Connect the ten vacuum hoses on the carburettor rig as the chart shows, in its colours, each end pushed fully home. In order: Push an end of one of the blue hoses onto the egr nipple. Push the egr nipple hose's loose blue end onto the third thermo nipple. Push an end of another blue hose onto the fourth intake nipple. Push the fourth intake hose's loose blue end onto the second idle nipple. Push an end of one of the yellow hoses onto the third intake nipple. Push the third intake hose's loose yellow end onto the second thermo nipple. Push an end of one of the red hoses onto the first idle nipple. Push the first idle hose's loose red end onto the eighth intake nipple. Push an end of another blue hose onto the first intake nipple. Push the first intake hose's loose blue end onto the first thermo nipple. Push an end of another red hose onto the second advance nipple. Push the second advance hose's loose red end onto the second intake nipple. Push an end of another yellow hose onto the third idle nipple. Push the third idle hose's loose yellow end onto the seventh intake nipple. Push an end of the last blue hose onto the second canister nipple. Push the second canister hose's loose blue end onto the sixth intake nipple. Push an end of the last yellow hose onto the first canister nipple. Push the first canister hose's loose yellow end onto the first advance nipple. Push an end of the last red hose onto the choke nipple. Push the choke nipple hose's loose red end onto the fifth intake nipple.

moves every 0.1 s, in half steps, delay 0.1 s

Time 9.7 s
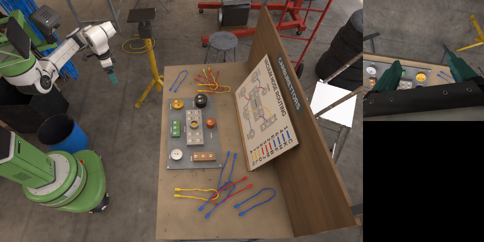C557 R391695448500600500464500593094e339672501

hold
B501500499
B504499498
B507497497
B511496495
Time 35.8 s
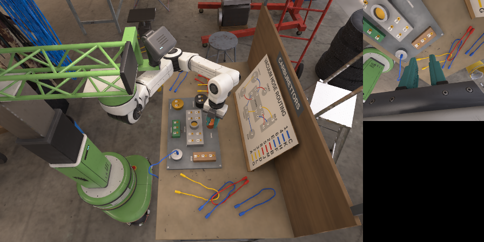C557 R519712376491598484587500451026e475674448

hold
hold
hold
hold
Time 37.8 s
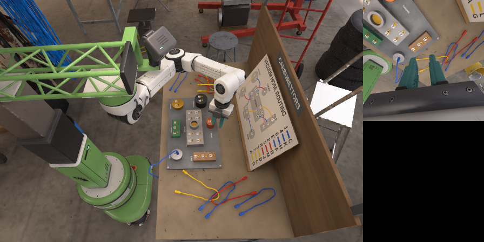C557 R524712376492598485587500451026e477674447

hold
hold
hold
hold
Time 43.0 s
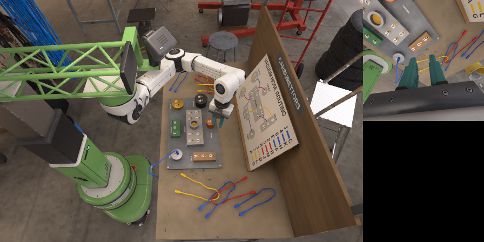C557 R524712376492598485587500451026e477674447

hold
hold
hold
hold
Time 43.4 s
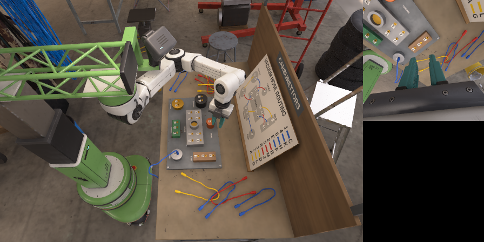C557 R524712376492598485587500451026e477674447

hold
hold
hold
hold
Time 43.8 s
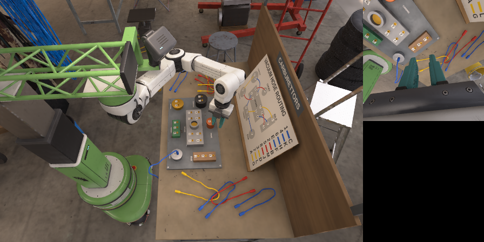C557 R524712376492598485587500451026e477674447

hold
hold
hold
hold
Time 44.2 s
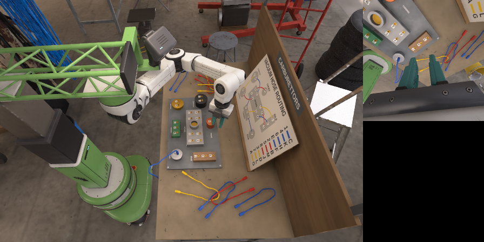C557 R524712376492598485587500451026e477674447

hold
hold
hold
hold
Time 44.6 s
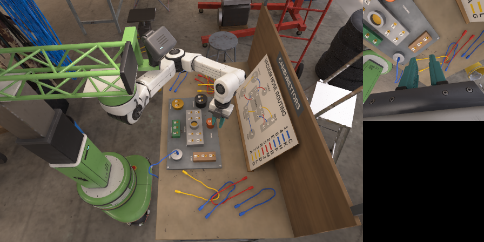C557 R524712376492598485587500451026e477674447

hold
hold
hold
hold
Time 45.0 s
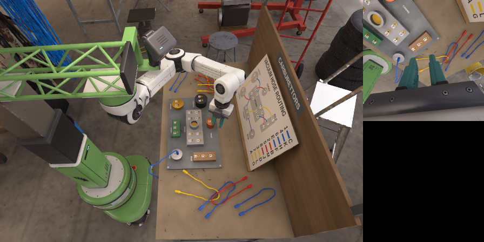C557 R524712376492598485587500451026e477674447

hold
hold
hold
hold
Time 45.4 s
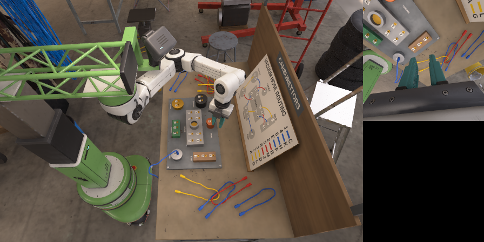C557 R524712376492598485587500451026e477674447

hold
hold
hold
hold
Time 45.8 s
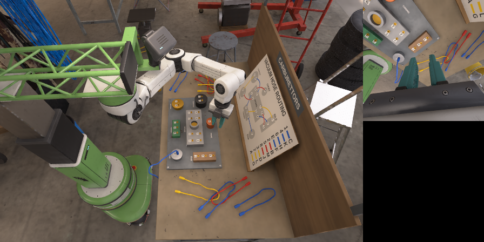C557 R524712376492598485587500451026e477674447

hold
hold
hold
hold
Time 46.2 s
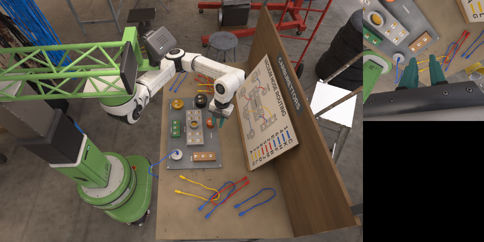C557 R524712376492598485587500451026e477674447

hold
hold
hold
hold
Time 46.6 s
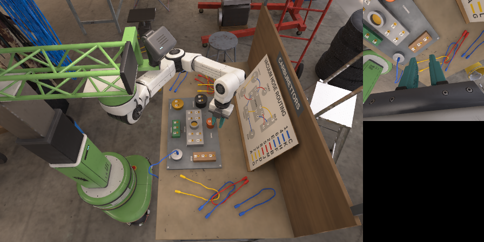C557 R524712376492598485587500451026e477674447

hold
hold
hold
hold
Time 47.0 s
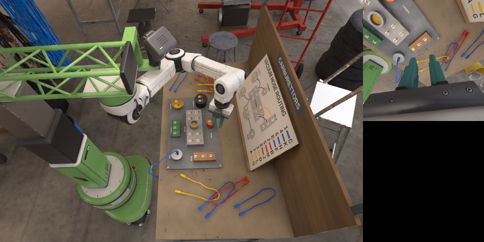C557 R524712376492598485587500451026e477674447

hold
hold
hold
hold
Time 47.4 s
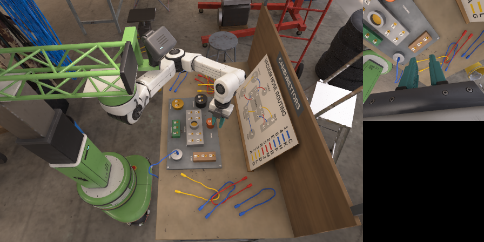C557 R524712376492598485587500451026e477674447

hold
hold
hold
hold
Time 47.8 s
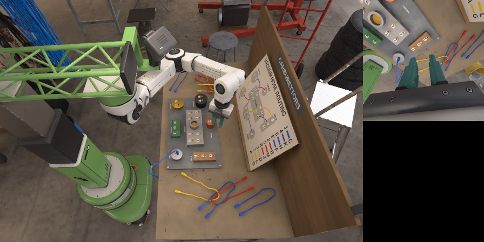C557 R524712376492598485587500451026e477674447

hold
hold
hold
hold
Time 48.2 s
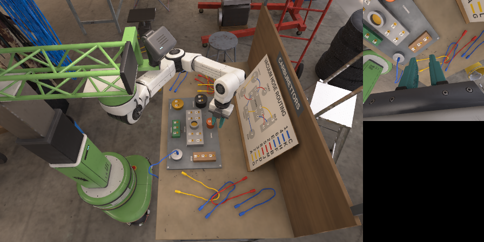C557 R524712376492598485587500451026e477674447

hold
hold
hold
hold
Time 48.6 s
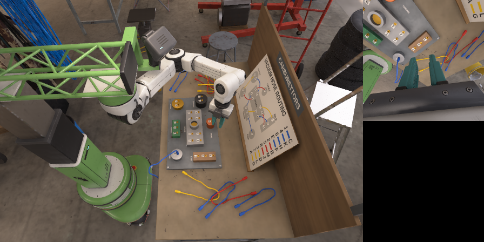C557 R524712376492598485587500451026e477674447

hold
hold
hold
hold
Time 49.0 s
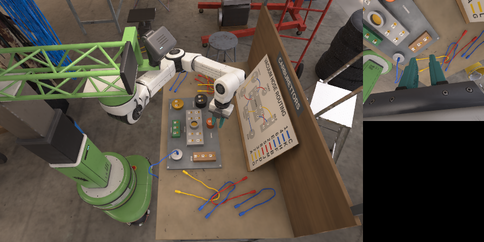C557 R524712376492598485587500451026e477674447

hold
hold
hold
hold
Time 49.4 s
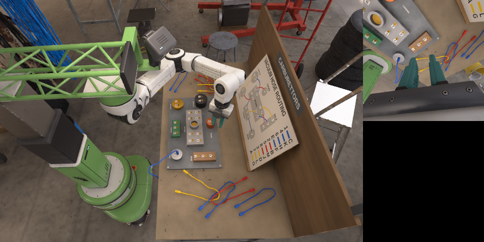C557 R524712376492598485587500451026e477674447

hold
hold
hold
hold
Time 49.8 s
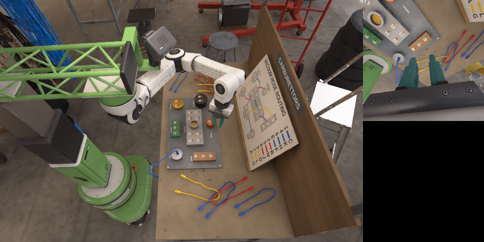C557 R524712376492598485587500451026e477674447

hold
hold
hold
hold
